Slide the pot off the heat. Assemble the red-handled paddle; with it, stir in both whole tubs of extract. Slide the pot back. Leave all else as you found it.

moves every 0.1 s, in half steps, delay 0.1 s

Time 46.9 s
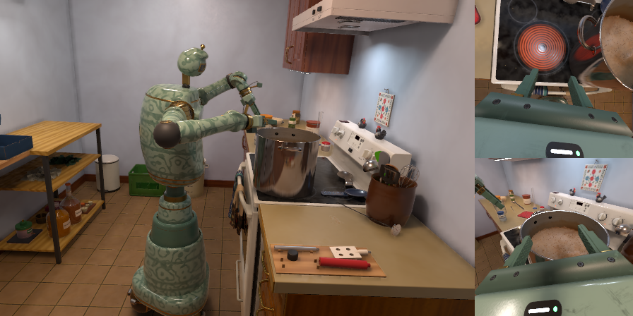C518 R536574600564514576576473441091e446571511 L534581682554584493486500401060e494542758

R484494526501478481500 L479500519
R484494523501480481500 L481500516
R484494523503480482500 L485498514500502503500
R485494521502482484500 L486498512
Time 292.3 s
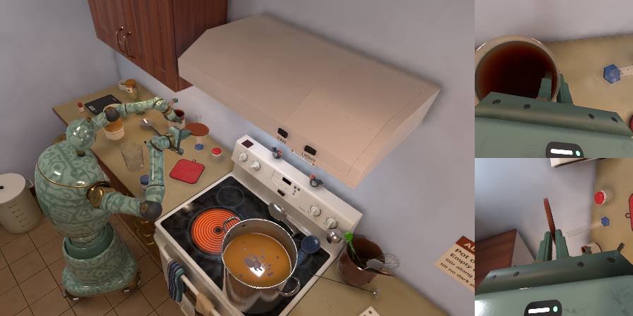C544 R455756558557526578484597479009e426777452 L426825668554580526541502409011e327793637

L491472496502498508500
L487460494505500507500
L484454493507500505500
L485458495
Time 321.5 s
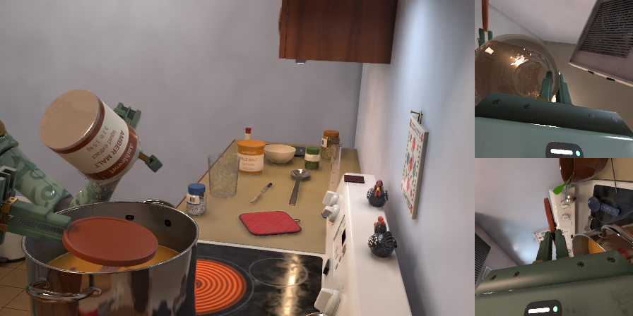C515 R444567402597526502474597500009e331560361 L447540462517448416530422554008e399621540

hold
L498496504497500503500
L498496504
L499498502497500501500
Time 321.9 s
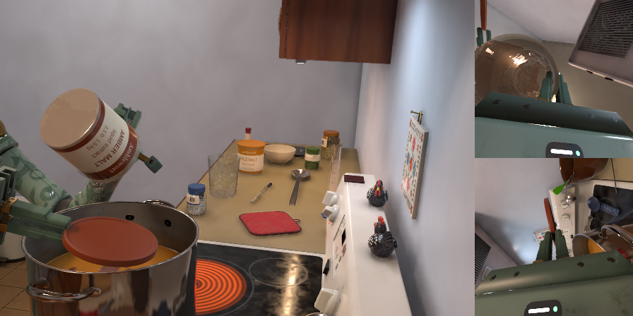C515 R444567402597526502474597500009e331560361 L447540462518448417531423555008e398621540

L501498503497500501500
hold
L498498504497500501500
L498498504
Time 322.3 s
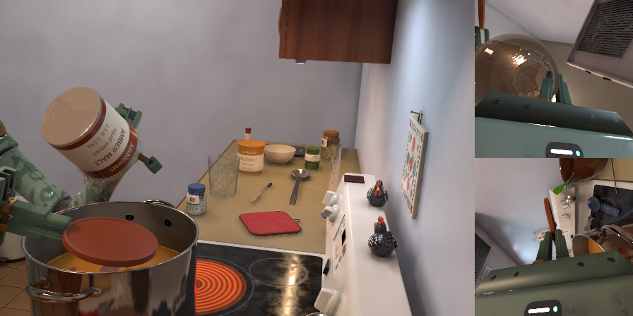C515 R444567402597526502474597500009e331560361 L448540463518447417532424556008e398621540

L499496502497500501500
L499496502497500503500
hold
L498498504497500501500
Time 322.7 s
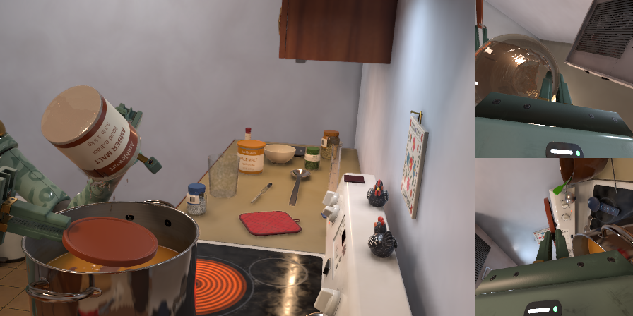C515 R444568402597526502474597500009e331560361 L448540463519446418533425557008e398622539

L498498504496500500500
L499498502
L499498502497500501500
L498496504497500503500
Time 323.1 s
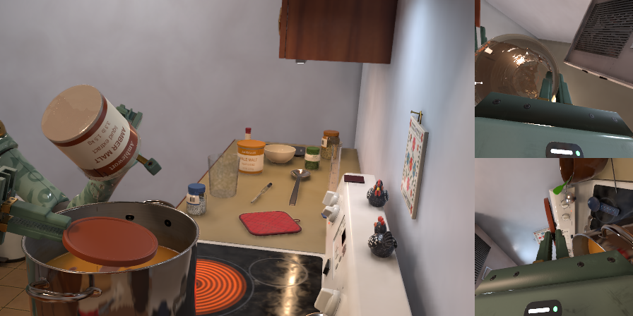C515 R444567402597526502474597500009e331560361 L448540464519444419533426559008e397622539

hold
L501498503497500501500
L501498503
L499498502497500501500
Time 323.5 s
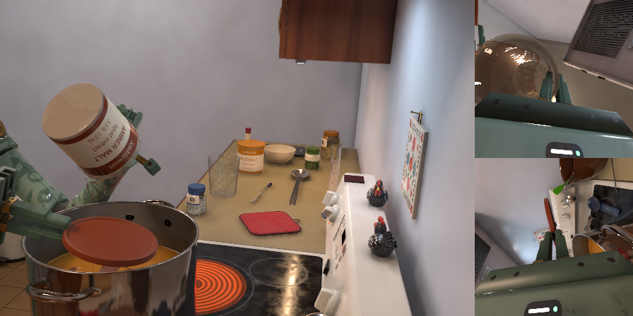C515 R444567402597526502474597500009e331560361 L448540464519443420534427560008e397623538

L498498504
L498498504497500501500
hold
hold
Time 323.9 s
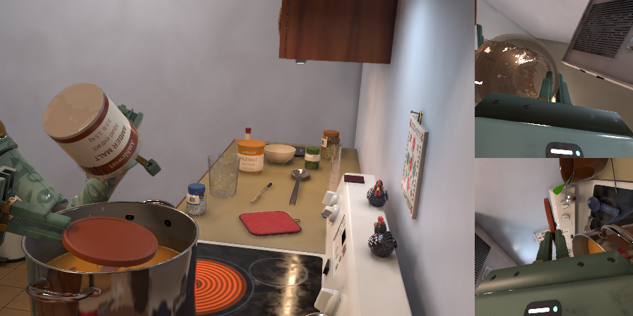C515 R444567402597526502474597500009e331560361 L448540465520442421534428561008e396623538

hold
L499498497503500499500
L496500494505500498500
L495502491508500497500
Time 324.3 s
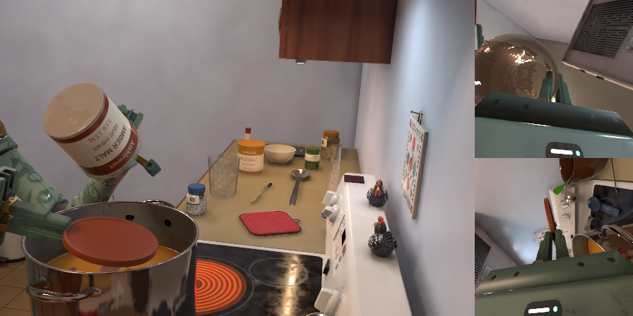C515 R444567402597526502474597500009e331560361 L448540464519444419533426559008e397622539

L496502489509500495500
L496502489509500493500
L496502489509500493500
L496502489509500493500
